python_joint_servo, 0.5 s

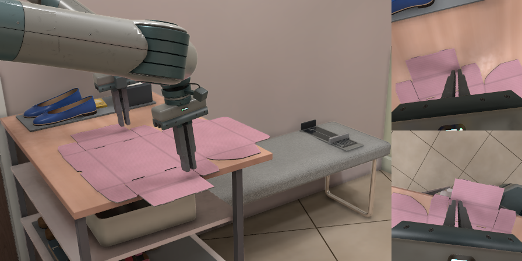R joints 76 14 -100 81 73 -75 -29, 650 -35 783, 9 -4 -100, -98 -17 -8, 8. L joints 89 48 -122 96 79 -57 -37, 612 367 782, 8 5 -100, 100 2 8, 8. Torso joints 730. Base. Camera 178 -1142 1331, 38 85 -36, 90 -42 -5
right.servo_j([1.331, 0.252, -1.753, 1.414, 1.268, -1.310, -0.499])
right.gripper.move(0.008)
left.servo_j([1.556, 0.846, -2.126, 1.667, 1.379, -0.996, -0.642])
left.gripper.move(0.008)
torso.move(0.730)
base.move(0.000, 0.000, 0.000)

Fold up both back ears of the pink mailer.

right.servo_j([1.339, 0.201, -1.749, 1.120, 1.402, -1.322, -0.791])
right.gripper.move(0.009)
left.servo_j([1.518, 0.776, -2.085, 1.367, 1.585, -1.062, -0.968])
left.gripper.move(0.009)
